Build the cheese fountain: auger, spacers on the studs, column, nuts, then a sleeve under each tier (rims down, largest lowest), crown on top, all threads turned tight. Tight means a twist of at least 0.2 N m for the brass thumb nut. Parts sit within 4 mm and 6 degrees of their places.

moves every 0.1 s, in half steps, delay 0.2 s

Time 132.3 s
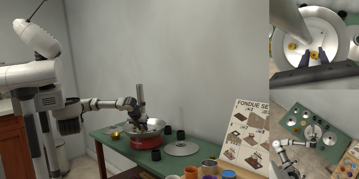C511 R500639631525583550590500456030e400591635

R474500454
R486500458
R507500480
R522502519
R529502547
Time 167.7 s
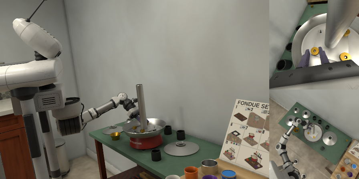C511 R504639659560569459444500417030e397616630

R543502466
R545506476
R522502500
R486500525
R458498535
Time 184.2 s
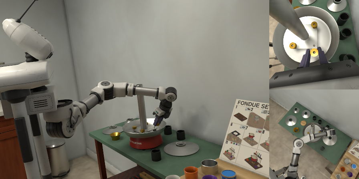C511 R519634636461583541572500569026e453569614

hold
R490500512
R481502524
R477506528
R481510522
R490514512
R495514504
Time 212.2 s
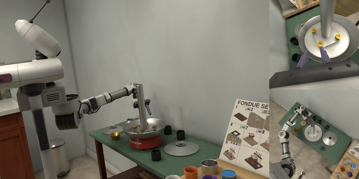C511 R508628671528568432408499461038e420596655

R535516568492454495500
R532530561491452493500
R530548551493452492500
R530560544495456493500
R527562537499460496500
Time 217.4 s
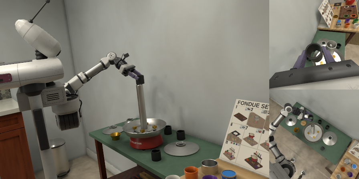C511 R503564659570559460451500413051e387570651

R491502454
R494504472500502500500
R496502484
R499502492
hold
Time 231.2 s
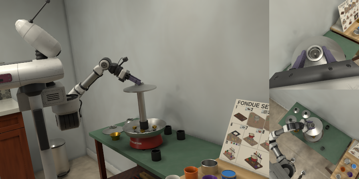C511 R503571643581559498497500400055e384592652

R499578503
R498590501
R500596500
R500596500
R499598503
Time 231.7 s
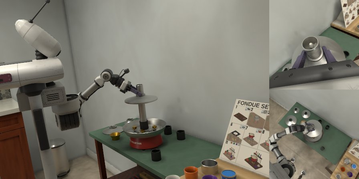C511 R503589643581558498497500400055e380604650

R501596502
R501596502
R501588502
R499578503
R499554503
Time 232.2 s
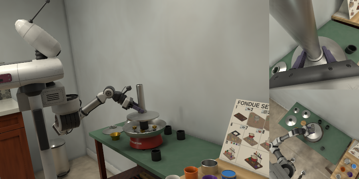C511 R503615643581558497497500400055e376623642

R501534502
R501514502
hold
hold
R501504502501498502511
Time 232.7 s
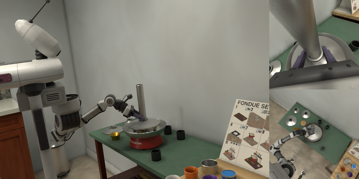C511 R503625643581558497497500400055e373631637

hold
hold
hold
hold
hold
hold
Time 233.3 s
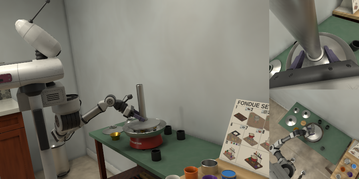C511 R503626643581558498498500400066e374632637

hold
R494494500
R483486500
R470476501
R463466504500502500500
R456454515500508500500
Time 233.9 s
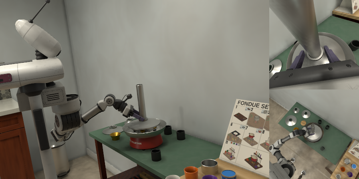C511 R501624643581559498498500400066e372631637

R460450528500514500520
R471464552500522500500
R491482570501528497500
R513502585499532496500
R533516590499532496500
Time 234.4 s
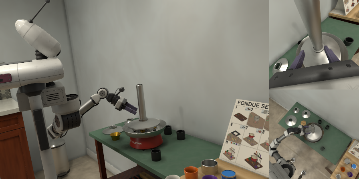C511 R491614649580559490488500401066e367625637

R552526589500528494500
R565530584500522494500
R576534580498518494500
R584538575499516496500
R592546565499514496500
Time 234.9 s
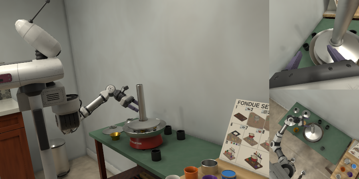C511 R501618672577555468462500407086e385622646

R594554554501514497500
R594566532503516501500
R590574510503516503500
R575576488505516507500
R556572474507514508500
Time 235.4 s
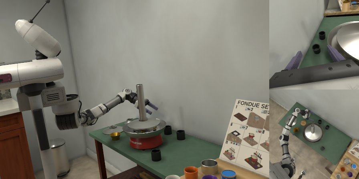C511 R524630687573552455448500415086e416615652

R540558470507510508500
R526544473505508507500
R514528480
R506516489503502501500
hold
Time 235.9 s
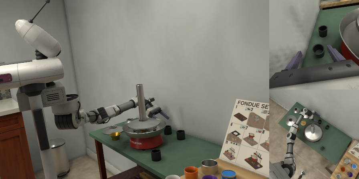C511 R538647682564558449438500422086e435614648

R501502497
hold
R500500500
hold
hold
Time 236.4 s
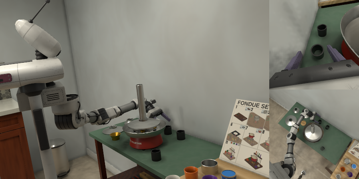C511 R539649680563559449437500422086e435615648

hold
R507510495
R511522489
R514536486
R515542488
R512536491
R505522496
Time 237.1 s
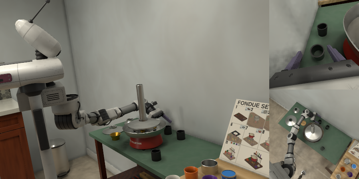C511 R540653678563559449437500422086e436617647

R502510499
hold
hold
R500498500501500502460
R500498500501500502460
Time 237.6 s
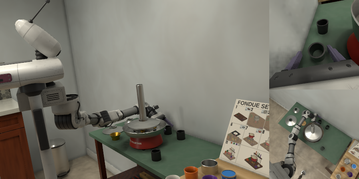C511 R542658677563559449437500422086e438619645

R500500500500500500460
hold
R500500500500500500460
R500500500500500500470
hold
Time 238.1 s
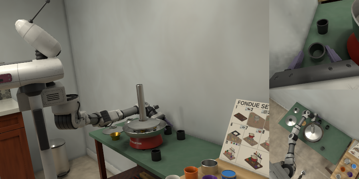C511 R542658677563559449437500422066e438618646

hold
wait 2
R500492500
R500482500
R498462501
R497442503500502500500
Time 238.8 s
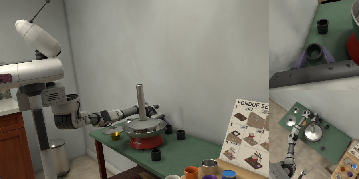C511 R542658677563559449437500422051e438618646

R492418507500504500500
R484404508500506500500
R474394510500506500500
R465390509499508498500
R460388502497510499500
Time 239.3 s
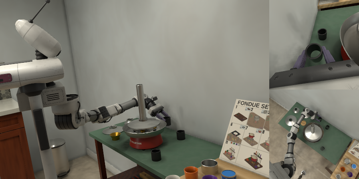C511 R540641678562559448435500424051e436611648

R457390493498510501500
R457390484500508500500
R459390477500508500500
R460390473500508500500
R458390469500506500500
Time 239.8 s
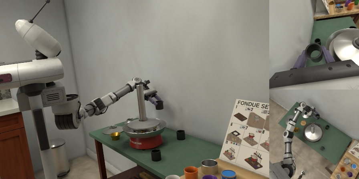C511 R530612678558559444430500428051e430599652

R458394463500506500500
R457396461500508500500
R455398455500508500500
R453402450497508499500
R452416441497508499500
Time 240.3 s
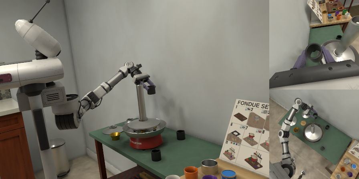C511 R519583669554559441426500433051e422588654

R450430438500508500500
R452452437500508500500
R455470438500508500500
R465488449498508501500
R474498461498506501500
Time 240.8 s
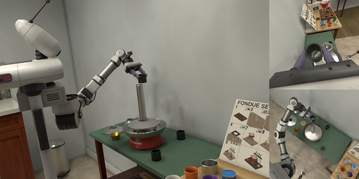C511 R506563654550559437422500438051e413582655

R484504476
R493504488500502500500
R498502494
hold
hold
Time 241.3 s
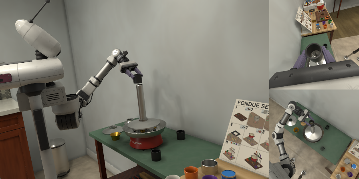C511 R500562645548559435419500441051e408585655

R498500501
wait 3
R506502493
R509504486
R509508484
R508510488
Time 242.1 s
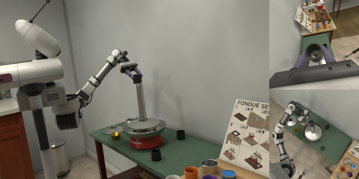C511 R500562644547559435419500441051e408585655

R504514494
R502518499
R500524500
R500532500
R500554500
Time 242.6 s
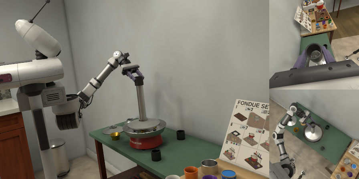C511 R502565642547559435419500441051e408588656

R501574502
R501586502
R500590500
R500592500
R500594500
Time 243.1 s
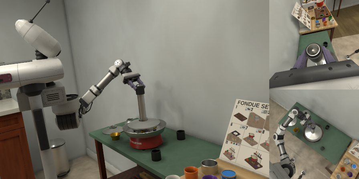C511 R502581642547559435419500441051e404599655

R500594500e480554486
R500592500
R499584503
R500572500
R500550500
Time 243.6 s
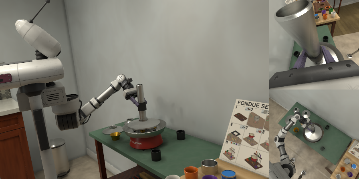C511 R502605641547559434419500441051e400615651

R500530500
R500514500
hold
R501502502
hold
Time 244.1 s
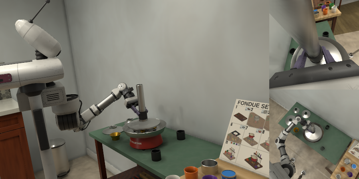C511 R502617641547559434419500442051e398622649

R500502500500500500513
hold
hold
hold
hold
hold
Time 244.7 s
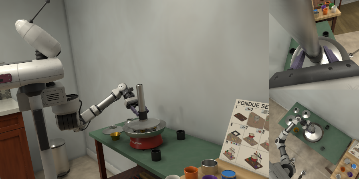C511 R502618641547559434419500442064e398622649

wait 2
R496494506
R491488514
R483482524500498500500
R477482530500496500506
R468494545500488500500
R458510559499480498500
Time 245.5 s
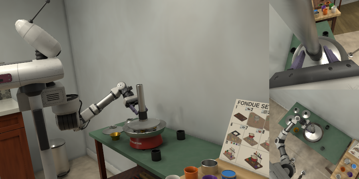C511 R500615644548559435419500441064e397621649

R452524570499474498500
R448532576499470498500
R447538578497466499500
R445540579497466499500
R443538580500466500500
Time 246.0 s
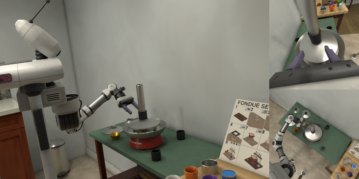C511 R489618660560558444432500427070e386624646

R441538581500466500500
R441536581499464498500
R441534581499464498500
R440534579500464500500
R438536578501464502500
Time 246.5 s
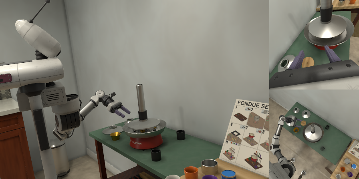C511 R474628681575556465458500409070e375630638

R439540575501462502500
R439544575501462502500
R440548572501464502500
R440548572499464503500
R446546566500466504500
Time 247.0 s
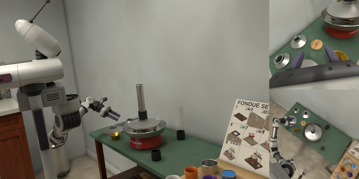C511 R458638702582557492490500400070e367635632

R451542557501470504500
R462534545501478502500
R472526532500484500500
R484516521500490500500
R492508512501494502500
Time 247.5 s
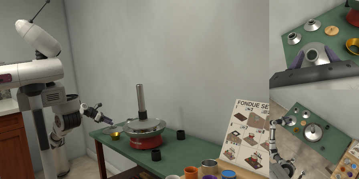C511 R445650718580558514518500402070e365638628

R496502506
hold
hold
hold
hold
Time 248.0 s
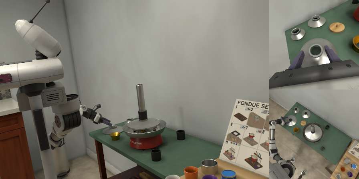C511 R442652721579559519523500403070e364638627

R508506499
R515512499
R522520500
R520522501500498500470
R513520501
R507514502
hold
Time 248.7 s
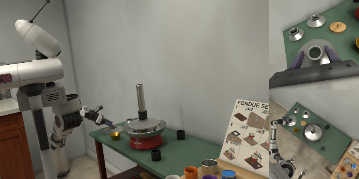C511 R446656721579559519523500403070e366639627

hold
R500500500
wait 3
R500492500
R500482500
R501460497
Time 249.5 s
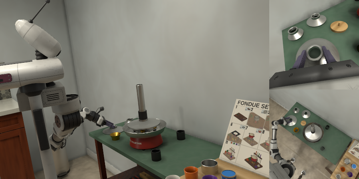C511 R447657721579559519523500403054e367640627

R504440494
R511418483500502500500
R520406473
R530400461499502498500
R537398451499504498500
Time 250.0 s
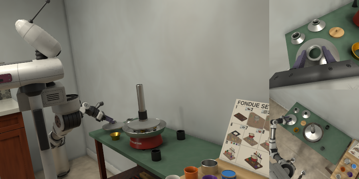C511 R448645720578559519523500403054e365636629

R539398446500506500500
R542400443500508500500
R542402443499510498500
R543400445499510498500
R543400445502510499500
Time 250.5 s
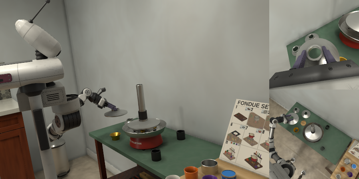C511 R457619707579559516520500402054e362626633

R542400443502510499500
R542402443500512500500
R542402443499512498500
R542402441499512498500
R542406437500514500500
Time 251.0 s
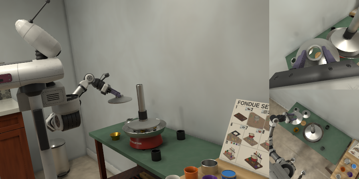C511 R468593692580559508510500401054e364612641

R543408434500514500500
R544412431499514498500
R547420426499514498500
R548428419502514499500
R552444412502514499500
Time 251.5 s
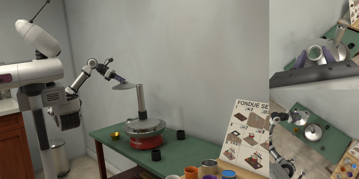C511 R480569675581559499498500400054e372595647

R552462407499514498500
R549488415499512498500
R544508425500508500500
R535518446500504500500
R527520464
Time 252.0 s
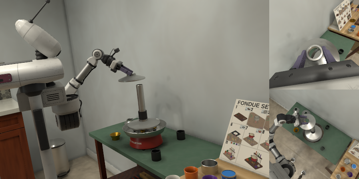C511 R493556652580559489486500401054e381585651

R516516481
R509508490
hold
R501502497
R500500500
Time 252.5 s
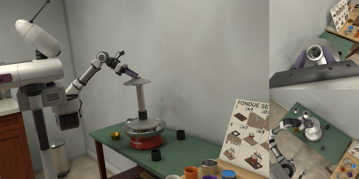C511 R499561643580559488485500401054e383586652

hold
hold
hold
R506514500
R511528500
R513536499
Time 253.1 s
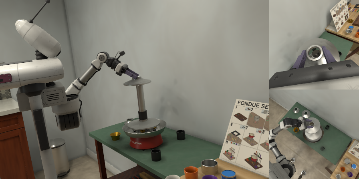C511 R499561643580559488485500401054e383586652

R511534500
R506526500
R502520499
R500520500
R500530500
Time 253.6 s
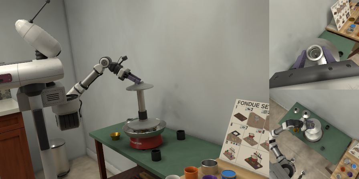C511 R502569643580559488485500401054e384591652

R500548500
R501566502
R501580502
R501586502
R501590502
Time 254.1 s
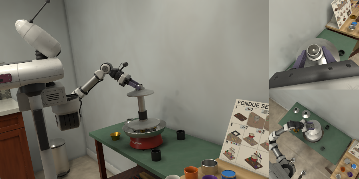C511 R502580643580559488485500401054e381598651

R501590502
R499580503
R501568504
R501548502
R501530502
